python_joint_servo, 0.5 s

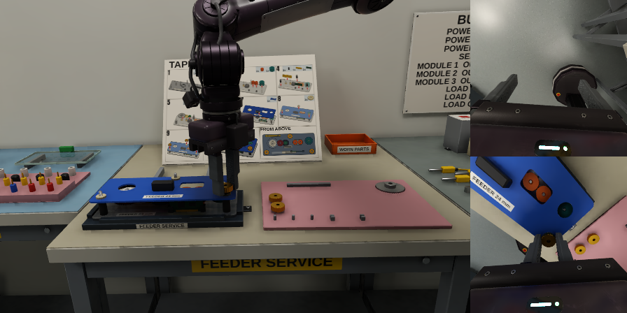R joints 42 37 -74 95 -76 -38 141, 379 -136 68, 0 0 -100, -5 -100 0, 25. L joints 74 58 -94 84 -71 -7 115, 486 356 158, 0 0 -100, 0 -100 0, 110. Torso joints 945. Base. Camera -14 278 307, 63 -71 -31, -76 -65 -4
right.servo_j([0.734, 0.648, -1.289, 1.664, -1.330, -0.660, 2.462])
right.gripper.move(0.025)
left.servo_j([1.283, 1.019, -1.633, 1.474, -1.248, -0.119, 2.011])
left.gripper.move(0.110)
torso.move(0.945)
base.move(0.000, 0.000, 0.000)

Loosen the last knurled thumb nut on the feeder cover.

right.servo_j([0.865, 0.659, -1.470, 1.677, -1.252, -0.579, 1.446])
right.gripper.move(0.000)
left.servo_j([1.282, 1.017, -1.634, 1.471, -1.246, -0.119, 2.010])
torso.move(0.946)
